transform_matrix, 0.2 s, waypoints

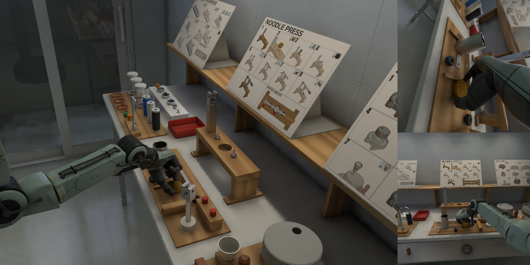R 537 200 25, 42 -20 -88, 47 88 3, 33, tips 19 20 148, 19 92 150, 8 52 85, -14 48 76. Camera 280 -692 746, 32 81 -49, 94 -35 2
matrix: -0.772 0.473 0.424 0.537 0.430 0.880 -0.199 0.200 -0.468 0.029 -0.883 0.025; gripper: 0.033; thumb: 0.019 0.020 0.148; index: 0.019 0.092 0.150; middle: 0.008 0.052 0.085; ring: -0.014 0.048 0.076

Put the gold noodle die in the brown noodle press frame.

matrix: -0.772 0.474 0.424 0.537 0.431 0.880 -0.200 0.200 -0.468 0.029 -0.883 0.027; gripper: 0.018; thumb: 0.020 0.038 0.146; index: 0.022 0.073 0.147; middle: 0.008 0.052 0.082; ring: -0.014 0.048 0.073
